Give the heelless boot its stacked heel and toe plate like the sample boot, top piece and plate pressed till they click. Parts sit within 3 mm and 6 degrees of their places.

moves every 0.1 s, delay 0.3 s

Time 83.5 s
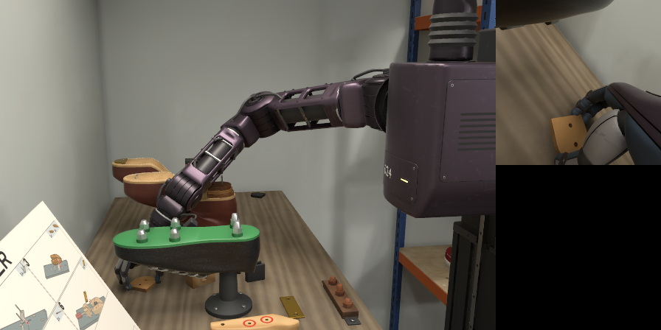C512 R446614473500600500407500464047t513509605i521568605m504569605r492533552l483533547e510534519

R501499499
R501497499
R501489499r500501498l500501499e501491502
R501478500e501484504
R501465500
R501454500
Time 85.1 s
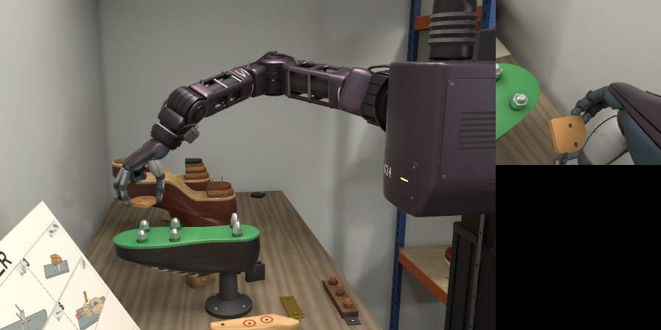C512 R450568470500600500404500472047t513509604i521567605m504568605r492535547l482535543e517512526

R529481477500519500500e490477484
R529481476500519500500e489470479
R529482476500519499500e489465472
R529482476500519499500e491459466
R527484478500518499500e495456462
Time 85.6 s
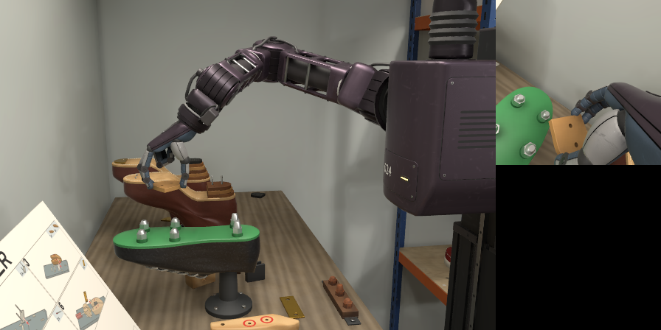C512 R464558459499600500400499504047t512509604i521567605m504568605r492535547l482535543e515504522

R526486479500517500500e499455460
R521490484500514500500e502465465
R515496489500510500500e502478475
R508499494500506499500e501489486
Rt502524496i496488498m502488497r500501500e500496494
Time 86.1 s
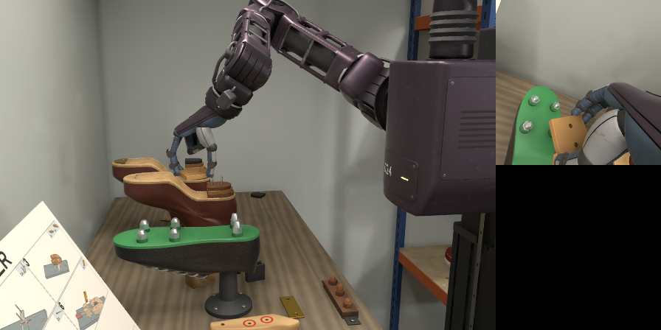C512 R478550448499600500407499536046t512509604i521567605m504568605r492535547l482535543e511483504

hold
hold
hold
B501496497
B502486487
B504473474
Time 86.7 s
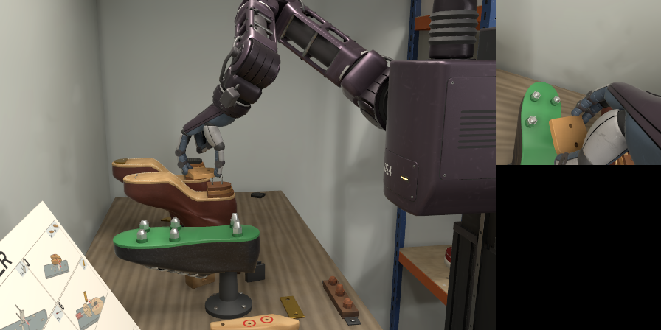C512 R481549447500600500410500543047t513508605i521567605m505569605r492536547l482535543e512477497

B505460461
B506451453
B506447450
B506448451
R502501498 B506455457
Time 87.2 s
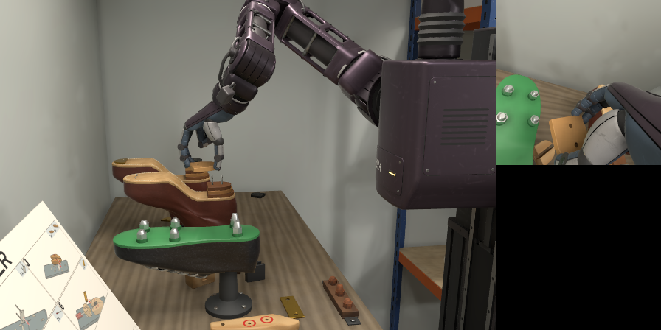C512 R480549463500600500413500549047t513508605i521567605m504569605r492536547l482535543e514477513

B505465466
B503478477
B501492491
hold
hold
